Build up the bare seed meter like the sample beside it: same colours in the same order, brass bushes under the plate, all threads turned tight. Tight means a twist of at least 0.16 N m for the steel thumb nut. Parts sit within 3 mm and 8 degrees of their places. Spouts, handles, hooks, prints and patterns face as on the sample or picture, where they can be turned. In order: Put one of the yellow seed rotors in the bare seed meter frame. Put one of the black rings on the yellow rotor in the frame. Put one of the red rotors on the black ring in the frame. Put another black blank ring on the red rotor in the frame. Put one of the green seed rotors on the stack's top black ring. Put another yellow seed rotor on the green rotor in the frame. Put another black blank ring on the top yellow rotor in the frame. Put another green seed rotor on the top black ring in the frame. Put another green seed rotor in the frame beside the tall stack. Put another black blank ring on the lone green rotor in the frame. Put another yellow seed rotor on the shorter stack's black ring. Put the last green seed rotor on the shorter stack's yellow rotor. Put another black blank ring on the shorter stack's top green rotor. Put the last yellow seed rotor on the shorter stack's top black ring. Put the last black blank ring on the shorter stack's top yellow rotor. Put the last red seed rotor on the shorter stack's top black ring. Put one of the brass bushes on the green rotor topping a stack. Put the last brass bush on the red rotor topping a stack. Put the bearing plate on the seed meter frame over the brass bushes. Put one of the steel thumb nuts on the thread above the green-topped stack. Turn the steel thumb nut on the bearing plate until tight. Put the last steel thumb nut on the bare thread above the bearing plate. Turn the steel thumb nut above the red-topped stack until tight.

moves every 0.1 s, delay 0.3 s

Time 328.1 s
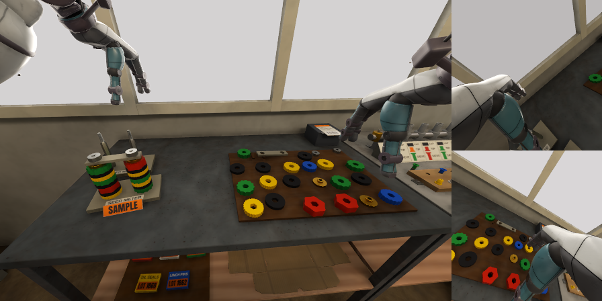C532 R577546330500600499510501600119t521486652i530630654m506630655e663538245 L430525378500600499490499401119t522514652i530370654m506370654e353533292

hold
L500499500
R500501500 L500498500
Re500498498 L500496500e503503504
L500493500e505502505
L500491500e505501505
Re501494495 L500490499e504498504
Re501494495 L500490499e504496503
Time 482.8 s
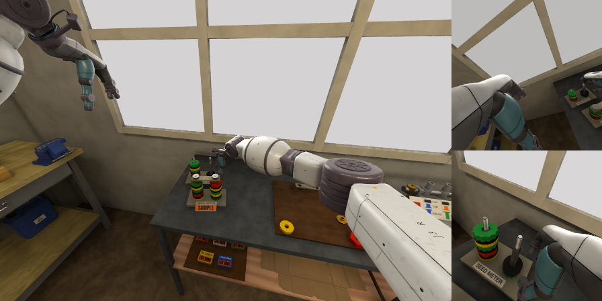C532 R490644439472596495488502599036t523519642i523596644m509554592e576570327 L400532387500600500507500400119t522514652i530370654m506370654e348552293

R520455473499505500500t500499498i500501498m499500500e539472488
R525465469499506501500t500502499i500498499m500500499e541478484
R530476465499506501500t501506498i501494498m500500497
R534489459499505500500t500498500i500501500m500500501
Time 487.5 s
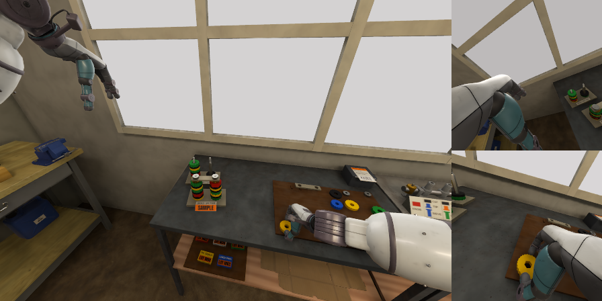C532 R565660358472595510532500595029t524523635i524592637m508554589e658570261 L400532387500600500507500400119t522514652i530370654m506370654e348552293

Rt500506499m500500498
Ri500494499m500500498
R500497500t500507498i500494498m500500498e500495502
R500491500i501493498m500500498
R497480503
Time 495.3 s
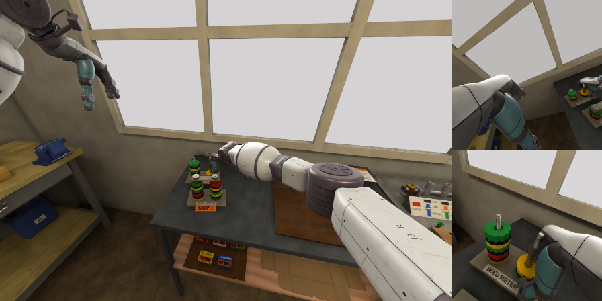C532 R478652440468595495487501599039t522517645i522599646m508554592e568574328 L400532387500600500507500400119t522514652i530370654m506370654e348552293

R526482503
R539481502499501500500t501503494i501497494e532488496
R544473498499502500500t500504500i500496500e541482494
R546472491500503500500t501513498i501488498m500500497e548481491
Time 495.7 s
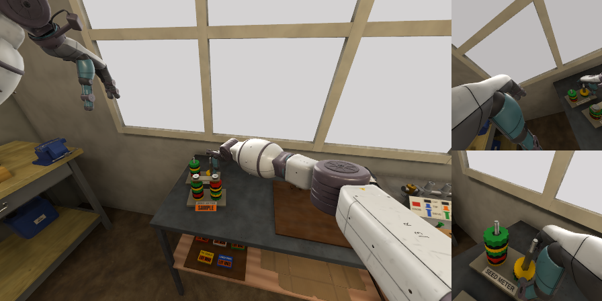C532 R481647440468595496487500599039t522517645i522599646m509555592e571572328 L400532387500600500507500400119t522514652i530370654m506370654e348552293

R551484484500504500500t500501496i500500497m500500501e553487485
R554497480499504500500t501505497i501495497m500500499e553494481
R556500480499504500500t501510497i502490497m500500497e552496478
R556501480499504500500t500497500i500502500m500500501e550496476
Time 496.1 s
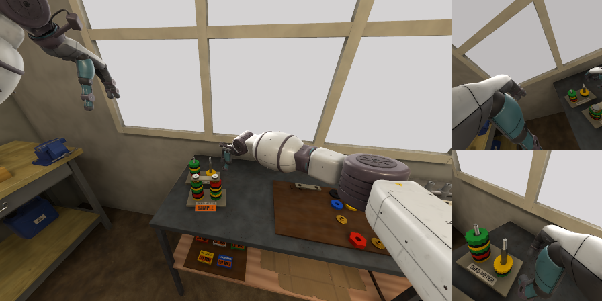C532 R498637438469595497490500600027t523525643i523591644m509555591e586566325 L400532387500600500507500400119t522514652i530370654m506370654e348552293

R556500479499504500500t500494499i499507499e548496475
R555500479499504500500t500490499e545496473
R555500479500504500500e542496472
R555500479500504500500e540496471
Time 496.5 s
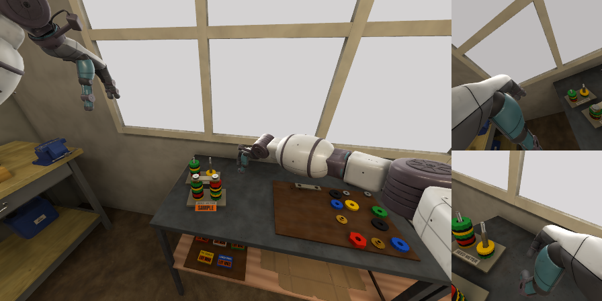C532 R521637430469595499497500600023t523528640i524588641m509554591e608563317 L400532387500600500507500400119t522514652i530370654m506370654e348552293

R556501479499503500500e538496470
R556503479499503500500e536497469
R555501480499504500500e534496468
R555503480499504500500e532497468
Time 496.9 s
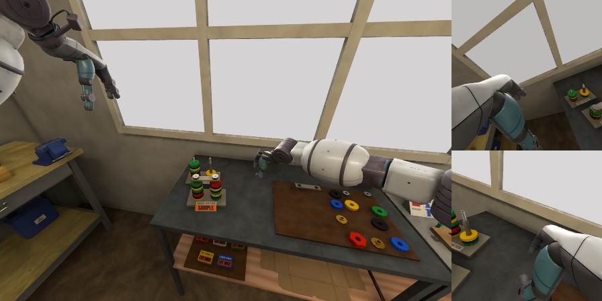C532 R543637422469595501502500600034t523521639i523596640m509555593e625562306 L400532387500600500507500400119t522514652i530370654m506370654e348552293

R555504479499504500500e530497467
R555504479500504499500e528497467
R555504480500504499500e526497466
R555507479500504500500e524498467
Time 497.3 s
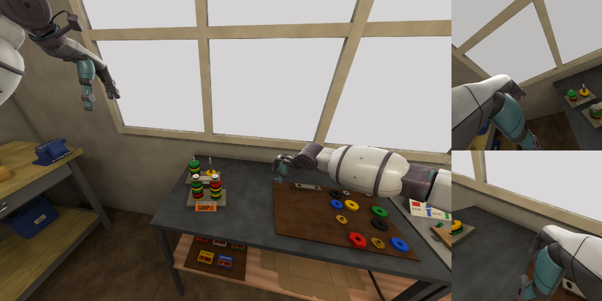C532 R565638414469595502508501600034t523521639i523596640m509555593e639561292 L400532387500600500507500400119t522514652i530370654m506370654e348552293

R556507480500504500500e523498467
R555506480500504500500e520497469
R554506480499504500500
R555505480500504500500
